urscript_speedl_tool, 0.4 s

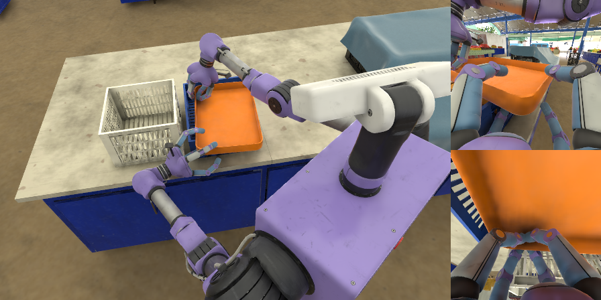R -180 869 1097, -35 94 2, -59 -20 -78, 3, tips 0 -11 174, 11 -3 175, -3 11 178, -13 2 178. L -113 878 794, 83 -6 55, 34 -73 -59, 110, tips 0 66 178, 63 0 179, -2 -64 179, -64 -1 179. Camera 1854, -4 75 66, 100 5 0

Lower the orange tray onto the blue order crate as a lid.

speedl(in_tool([0.000, 0.000, 0.000, 0.00, 0.00, 0.00]), a=5) # right
rq_move(255) # right
set_thumb([0.000, 0.000, 0.000]) # right
set_index([0.000, 0.000, 0.000]) # right
set_middle([0.000, 0.000, 0.000]) # right
set_ring([0.000, 0.000, 0.000]) # right
speedl(in_tool([0.000, 0.000, -0.063, 0.00, 0.00, 0.00]), a=5) # left
rq_move(114) # left
set_thumb([0.000, -0.002, 0.000]) # left
set_index([0.000, 0.000, 0.000]) # left
set_middle([0.001, 0.002, 0.000]) # left
set_ring([-0.001, 0.002, -0.001]) # left
